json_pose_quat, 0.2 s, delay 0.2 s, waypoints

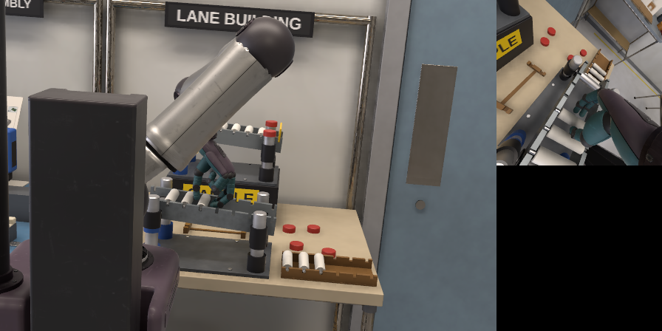R 431 -130 996, 1 33 -95, -6 -94 -33, 26, tips 15 26 124, 24 68 125, 7 68 125, -10 43 56, -22 41 51. Camera -931 -210 1408, 97 -1 -23, 1 -100 7
{"arm": {"position": [0.431, -0.130, 0.996], "rotation": [0.165, -0.986, 0.031, 0.001], "gripper": 0.026, "thumb": [0.015, 0.026, 0.124], "index": [0.024, 0.068, 0.125], "middle": [0.007, 0.068, 0.125], "ring": [-0.010, 0.043, 0.056], "little": [-0.022, 0.041, 0.051]}}

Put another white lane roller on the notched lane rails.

{"arm": {"position": [0.418, -0.191, 1.030], "rotation": [0.165, -0.986, 0.025, -0.003], "gripper": 0.029, "thumb": [0.015, 0.025, 0.124], "ring": [-0.010, 0.041, 0.061], "little": [-0.021, 0.040, 0.056]}}
